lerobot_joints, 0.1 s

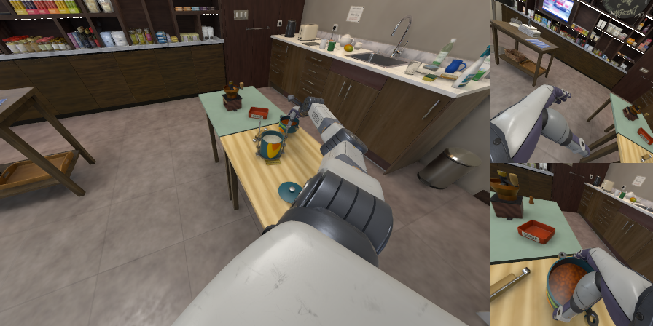R joints 7 70 15 41 70 -44 17, 422 -870 84, 37 11 -92, 42 -91 6, 96, tips 16 -13 122, 21 108 122, 4 107 125, -13 104 122, -28 102 104. L joints 59 20 -12 105 56 -88 72, 607 93 427, 10 -86 -49, -99 -14 4, 96, tips 15 12 123, 21 -106 124, 4 -106 125, -13 -107 122, -28 -104 102. Torso joints 680. Base. Head -52 45. Camera 100 -64 593, 44 -55 -71, -78 -62 0
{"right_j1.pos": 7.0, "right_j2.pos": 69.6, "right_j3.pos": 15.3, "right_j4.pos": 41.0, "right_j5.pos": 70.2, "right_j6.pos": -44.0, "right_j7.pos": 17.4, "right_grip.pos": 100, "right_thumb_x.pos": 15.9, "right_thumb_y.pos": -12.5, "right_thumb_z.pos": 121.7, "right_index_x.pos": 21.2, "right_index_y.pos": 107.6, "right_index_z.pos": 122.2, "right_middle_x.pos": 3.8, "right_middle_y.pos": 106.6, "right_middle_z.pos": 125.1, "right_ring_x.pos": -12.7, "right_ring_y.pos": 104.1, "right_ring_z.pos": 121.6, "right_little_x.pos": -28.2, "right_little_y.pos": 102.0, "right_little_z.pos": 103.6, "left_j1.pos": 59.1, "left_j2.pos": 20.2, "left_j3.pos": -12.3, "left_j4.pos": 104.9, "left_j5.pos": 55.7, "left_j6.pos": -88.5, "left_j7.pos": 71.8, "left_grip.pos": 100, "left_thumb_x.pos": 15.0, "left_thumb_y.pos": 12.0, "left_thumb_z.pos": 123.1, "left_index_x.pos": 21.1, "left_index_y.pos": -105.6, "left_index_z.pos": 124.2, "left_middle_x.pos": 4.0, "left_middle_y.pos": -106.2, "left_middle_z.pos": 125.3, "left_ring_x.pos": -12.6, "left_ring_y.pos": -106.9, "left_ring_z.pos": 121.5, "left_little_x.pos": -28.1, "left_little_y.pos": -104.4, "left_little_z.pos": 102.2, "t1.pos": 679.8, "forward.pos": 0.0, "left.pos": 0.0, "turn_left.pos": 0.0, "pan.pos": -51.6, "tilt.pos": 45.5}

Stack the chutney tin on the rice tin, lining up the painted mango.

{"right_j1.pos": -0.8, "right_j2.pos": 73.0, "right_j3.pos": 24.9, "right_j4.pos": 45.1, "right_j5.pos": 78.1, "right_j6.pos": -51.2, "right_j7.pos": 7.7, "right_grip.pos": 94, "right_thumb_x.pos": 13.0, "right_thumb_y.pos": 1.5, "right_thumb_z.pos": 124.7, "right_index_x.pos": 21.1, "right_index_y.pos": 96.6, "right_index_z.pos": 125.1, "right_middle_x.pos": 4.0, "right_middle_y.pos": 96.2, "right_middle_z.pos": 126.1, "right_ring_x.pos": -12.2, "right_ring_y.pos": 98.9, "right_ring_z.pos": 122.6, "right_little_x.pos": -28.3, "right_little_y.pos": 102.0, "right_little_z.pos": 103.5, "left_j1.pos": 59.0, "left_j2.pos": 20.2, "left_j3.pos": -12.2, "left_j4.pos": 104.9, "left_j5.pos": 55.7, "left_j6.pos": -88.5, "left_j7.pos": 71.8, "left_grip.pos": 100, "left_thumb_x.pos": 15.0, "left_thumb_y.pos": 12.0, "left_thumb_z.pos": 123.1, "left_index_x.pos": 21.1, "left_index_y.pos": -105.6, "left_index_z.pos": 124.2, "left_middle_x.pos": 4.0, "left_middle_y.pos": -106.2, "left_middle_z.pos": 125.3, "left_ring_x.pos": -12.6, "left_ring_y.pos": -106.9, "left_ring_z.pos": 121.5, "left_little_x.pos": -28.1, "left_little_y.pos": -104.4, "left_little_z.pos": 102.2, "t1.pos": 680.0, "forward.pos": 0.0, "left.pos": 0.0, "turn_left.pos": 0.0, "pan.pos": -51.6, "tilt.pos": 45.5}
